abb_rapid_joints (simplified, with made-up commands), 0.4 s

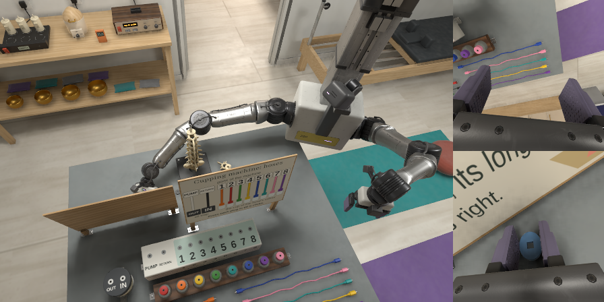R joints 82 72 -100 46 -28 29 -62, 601 -750 23, 86 0 -51, 0 -100 0, 29. L joints 128 12 -100 56 -57 109 -133, 560 80 393, 0 0 -100, 0 100 0, 94. Torso joints 336. Base. Camera 1002 -340 1258, -54 -7 -84, -20 98 5
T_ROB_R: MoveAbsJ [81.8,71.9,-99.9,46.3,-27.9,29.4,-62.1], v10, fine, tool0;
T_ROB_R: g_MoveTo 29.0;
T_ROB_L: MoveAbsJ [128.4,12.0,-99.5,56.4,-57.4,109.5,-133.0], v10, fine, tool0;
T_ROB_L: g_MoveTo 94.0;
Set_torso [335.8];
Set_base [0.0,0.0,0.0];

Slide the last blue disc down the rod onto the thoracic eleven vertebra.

T_ROB_R: MoveAbsJ [89.2,76.3,-104.0,53.8,-36.3,28.7,-53.8], v100, fine, tool0;
T_ROB_R: g_MoveTo 19.2;
T_ROB_L: MoveAbsJ [128.4,12.1,-99.5,56.6,-57.3,109.4,-132.8], v10, fine, tool0;
Set_base [-0.1,0.0,0.0];
